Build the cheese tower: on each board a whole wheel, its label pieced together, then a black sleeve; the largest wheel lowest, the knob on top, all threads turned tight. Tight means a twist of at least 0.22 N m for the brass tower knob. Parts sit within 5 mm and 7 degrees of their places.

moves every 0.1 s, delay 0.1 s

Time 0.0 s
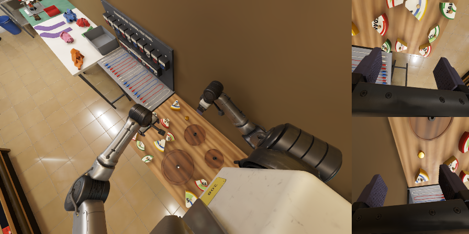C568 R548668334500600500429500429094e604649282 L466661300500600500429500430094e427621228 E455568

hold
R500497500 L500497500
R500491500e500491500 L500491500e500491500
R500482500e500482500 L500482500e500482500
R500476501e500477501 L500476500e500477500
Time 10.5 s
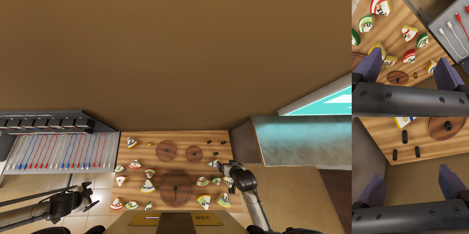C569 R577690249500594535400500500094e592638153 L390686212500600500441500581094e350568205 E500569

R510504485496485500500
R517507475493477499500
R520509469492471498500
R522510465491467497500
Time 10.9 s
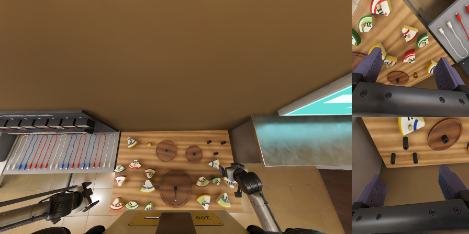C569 R582692241493596527403500475094e611626153 L390685212500600500441500581094e350568205 E500569

R524510464491465496500
R525511464492464494500
R525510464492465493500
R524510465493467493500
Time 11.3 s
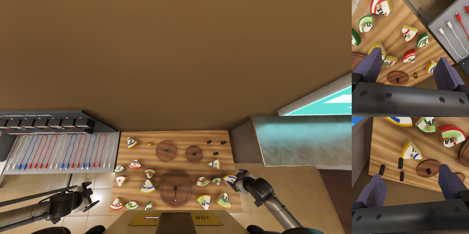C569 R593697225491599510429501430094e632607160 L390686212500600500441500581094e350568205 E500569

R523509469495469493500
R518507475497475494500
R513505482498483495500
R506502491499491497500
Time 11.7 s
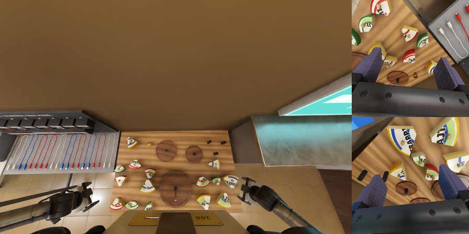C569 R601700213498600501463500407094e640598166 L390686212500600500441500581094e350568205 E500569

R501501498499497499500
hold
hold
R489507492499501498470 L510510498502500497470
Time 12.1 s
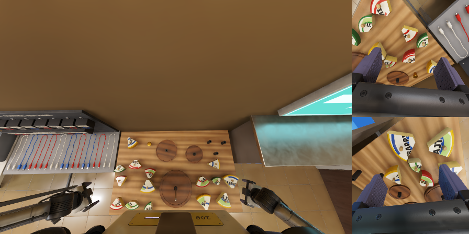C569 R602701212500600500468500405094e640598166 L390686212500600500441500581094e350568205 E500569

R475515484499500495500e473529475 L522521496504500495500
R459524476498500493500e457543467 L533532492506501492500
R451528473497500491500e447547467 L541538492507501490500
R447531470496500490500e440545471 L546543491508500488500
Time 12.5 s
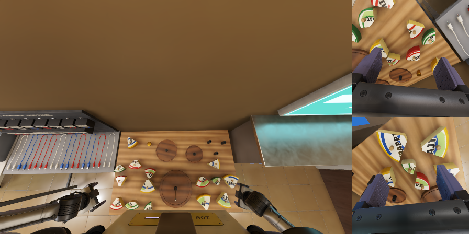C569 R590708204508600498468500405077e624614154 L400696210509599507442500581086e351585209 E500569

R446531469497499490500 L548545490508500488500
R446531470497499490500 L548545490508501488500
R448530471497499490500 L548545491508501488500
R458523477497500492500 L546542491508501489500
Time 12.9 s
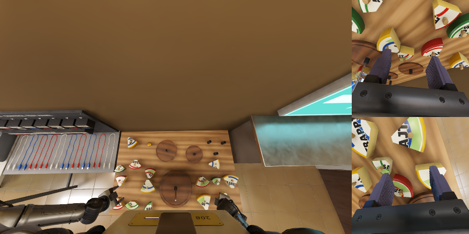C569 R570720193521598493469500405064e604626147 L418713206524596517442500582064e358605210 E500569

R470517483498500495500 L544540491508500489500
R486509491 L536532493506500491500
R495503497500500499500 L525523494504501494500e519526491
R499500500 L513512498503501497500e510513497
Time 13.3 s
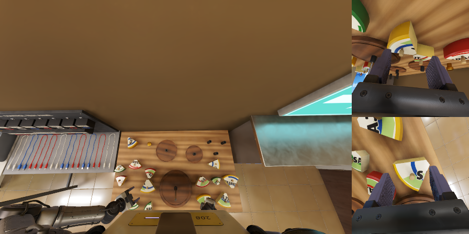C569 R556728185529595491469500405064e588633145 L438731202539588527443500582064e371627203 E500569

L503503499501500499500
hold
hold
hold
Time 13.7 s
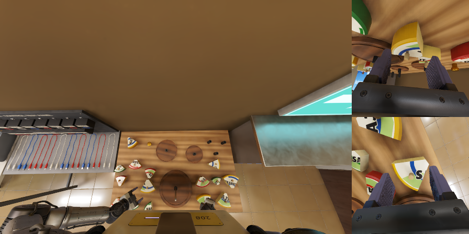C569 R556728185530595491469500405064e588633145 L440733202541587529443500582064e372628202 E500569

hold
R496510503500499500467
R492520505
R492523505
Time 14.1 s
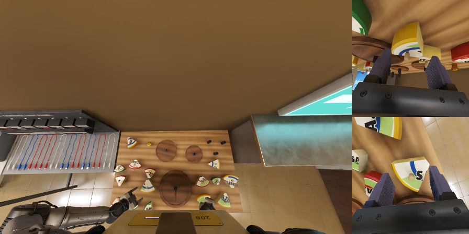C569 R554732186530595491470500405063e586636147 L440733202541587528443500582064e372628202 E500569

R496521502
R501519500 L501500500
R503516500500500500460
R502509500500500500464
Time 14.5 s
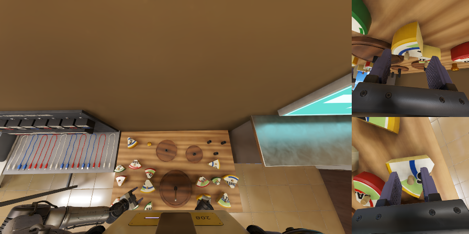C569 R554740187530595491470500405032e583639150 L440733202541587528443500582064e372628202 E500569

R500503500
hold
hold
hold
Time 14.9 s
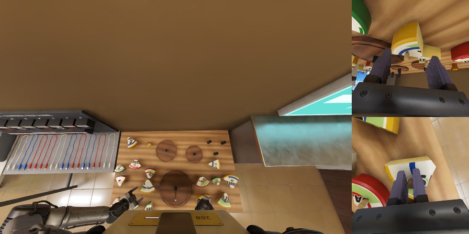C569 R554741187530595491470500405012e583640151 L440733202541587528443500582064e372628202 E500569

R500498500
R500485500
R500469500
R496452498500497500500
R489445496500491500500
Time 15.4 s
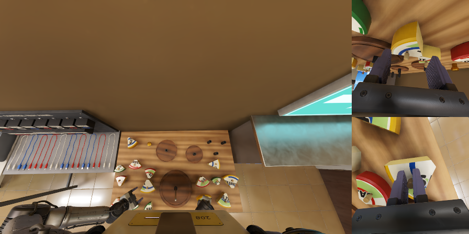C569 R554735187530595491470500405012e585637148 L440733202541587528443500582064e372628202 E500569

R472459490500479500500
R455479485500468500500
R445493483500462500500
R445499483500461500500
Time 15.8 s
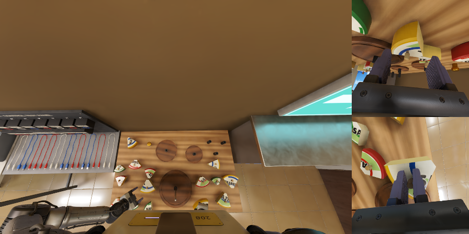C569 R543718183531595500498500400012e586632143 L440733202541587528443500582064e372628202 E500569

R446500483500461500500
R445500483499461500500
R445500486499461501500
R446501492500461501500
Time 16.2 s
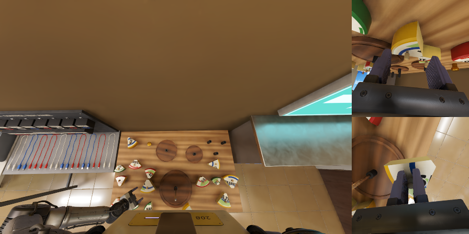C569 R519717176527595517554500416012e577638146 L440733202541587528443500582064e372628202 E500569

R448501502500461500500
R450502513500461500500
R452502525499461501500
R456504532499462501500
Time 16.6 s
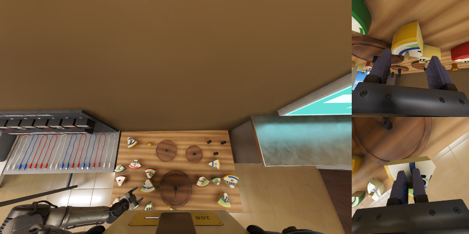C569 R494718177511595530594500467012e565647157 L440733202541587528443500582064e372628202 E500569

R468510534500467500500
R482516530500473500500
R497520523499482500500
R507520516499490501500
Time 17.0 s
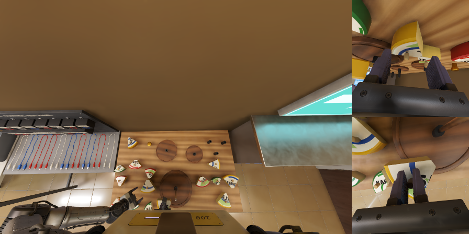C569 R482723191497595531599499512012e562654171 L440733202541587529443500582064e372628202 E500569

R508513508500495501500
R504504503
hold
hold
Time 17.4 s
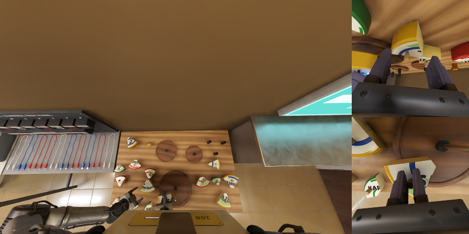C569 R485728194494595531598500519012e564655174 L440733202541587528443500582064e372628202 E500569

R505508504
R510515509
R512515511
R509511508
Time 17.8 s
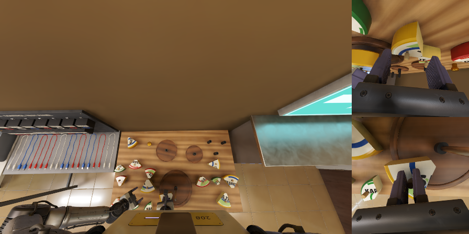C569 R487731196494595531598500518012e565656175 L440733202541587528443500582064e372628202 E500569

R505509504
R503508502500501499515
R502505501
R500501501500500500500
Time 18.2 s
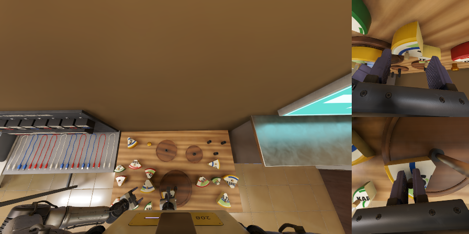C569 R489735198495595531598500518012e566657177 L440733202541587528443500582064e372628202 E500569

hold
hold
R500500499
R500498499
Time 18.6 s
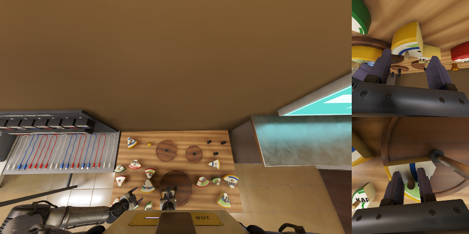C569 R489736198495595531598500518027e566657177 L440733202541587528443500582064e372628202 E500569

R497487496
R495476491500499500537
R499476476501497500500
R509483463502495500500
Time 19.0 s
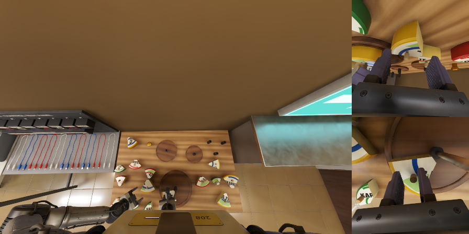C569 R488729195494595531598500519027e568655173 L440733202541587528443500582064e372628202 E500569

R523491453502493501500
R535497452503491501500
R549501461504489501500
R557501475504489501500
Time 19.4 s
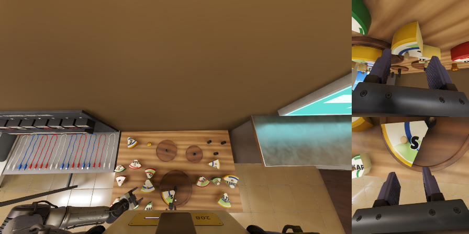C569 R497726178490594533596500528046e577651167 L440733202541587528443500582064e372628202 E500569

R564502493504490501500
R565501505503490502500
R565502513503491502500
R564502516503491501500
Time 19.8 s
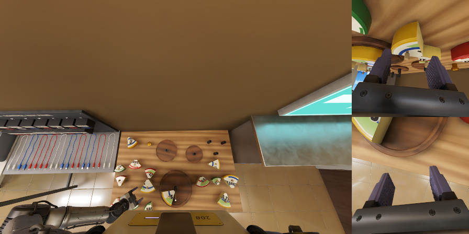C569 R523726173483592536590500543064e601644170 L440733202541587528443500582064e372628202 E500569

R564502516503491501500
R564501517503492502500
R564501517503492502500
R564501517503491502500e536471524
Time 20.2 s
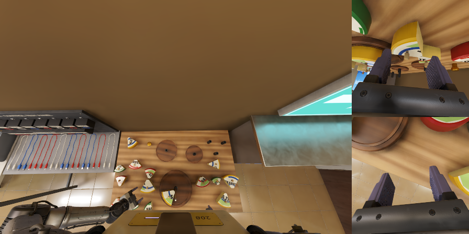C569 R551727180476590537584500554064e623633180 L440733202541587528443500582064e372628202 E500569

R563502516503491502500e531471523
R560502515502492502500e525473519
R548501511501494501500e518479514
R535501509501495501500
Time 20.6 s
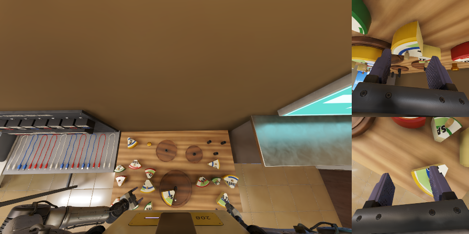C569 R578727186468587537577500564064e636621189 L440733202541587528443500582064e372628202 E500569

R517500504
R506500501
hold
hold
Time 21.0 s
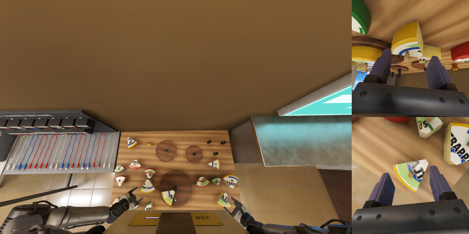C569 R587727189466587536574501568064e640617192 L440733202541587528443500582064e372628202 E500569

R499511499501500500467
R499521498
R497523499
R497520501
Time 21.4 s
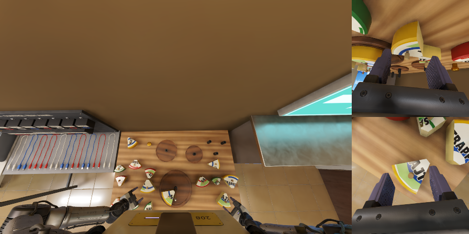C569 R587732188466586537574500568060e637620191 L440733202541587528443500582064e372628202 E500569

R497517503
R496515504500500499460
R497509503500500499467
hold
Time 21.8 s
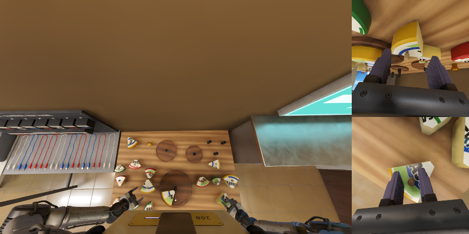C569 R585740189466586537574500568019e632627191 L440733202541587528443500582064e372628202 E500569

R501500500
hold
hold
R500497500
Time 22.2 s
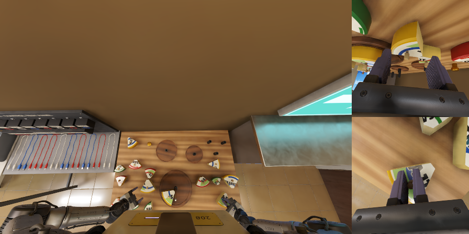C569 R585740190466587537574499568012e632627191 L440733202541587528443500582064e372628202 E500569

R500485500
R499471499
R496454499500499500500
R488447498500498501500
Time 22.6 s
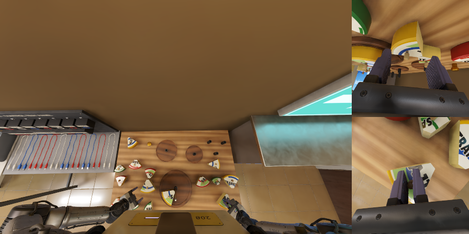C569 R585732189467587537573499568012e636622191 L440733202541587528443500582064e372628202 E500569

R468460496500494501500
R446478492500491501500e494510499
R433492491500489500500e482527497
R433499491500489500500e475534496
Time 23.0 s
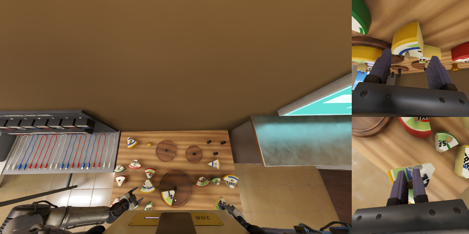C569 R565717187462587532565500576012e638619191 L440733202541587528443500582064e372628202 E500569

R434502490500488501500
R433502490500488501500
R434501490500488500500
R434501490500489500500
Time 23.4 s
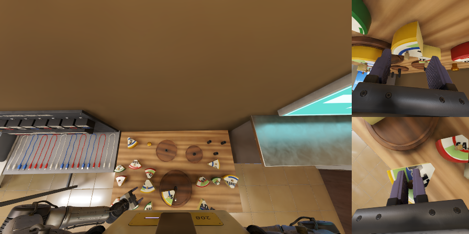C569 R540718183457587526553500585012e628631189 L440733202541587528443500582064e372628202 E500569

R435501490500489500500
R438502491500489500500
R448508499500490500500
R463515507500492500500
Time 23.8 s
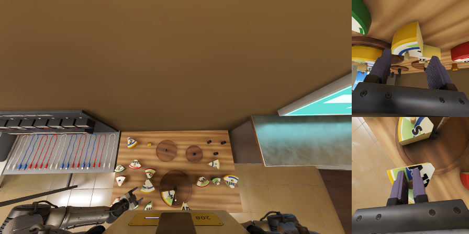C569 R510720179454587519537500593012e605649190 L440733202541587528443500582064e372628202 E500569

R479519513500495500500
R490519514
R497513510500499500500
hold
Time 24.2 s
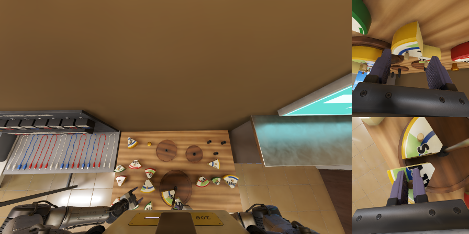C569 R504727185453587516532500595012e598653195 L440733202541587529443500582064e372628202 E500569

hold
hold
hold
hold
R498507507 L513502508500500500467
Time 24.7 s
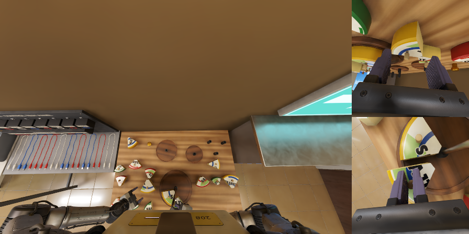C569 R504727185453587516532500595012e598653195 L440733202541587528443500582064e372628202 E500569

R496514514 L525505516
R497515518 L530508520
R498512513 L525511516
R498509507499501500500 L518514511
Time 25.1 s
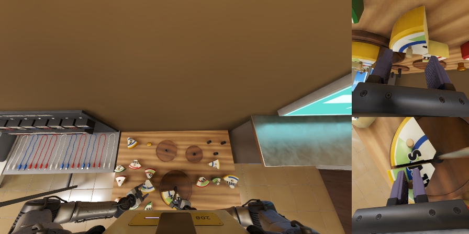C569 R503733190453587516532500595012e595655198 L451736208541587528443500582051e378635206 E500569

R499508505499501500515 L511515508500500500460e514513507
R500505503500500500500 L505510504500500500460
R500502501 L501504501500500500467
hold
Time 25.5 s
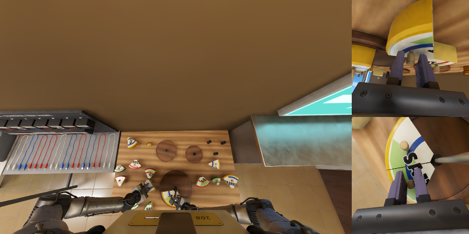C569 R503735192453587516533500595022e594655199 L454740211541587529443500582020e382638208 E500569

hold
hold
R500497499 L500497501
R502486495 L500484500
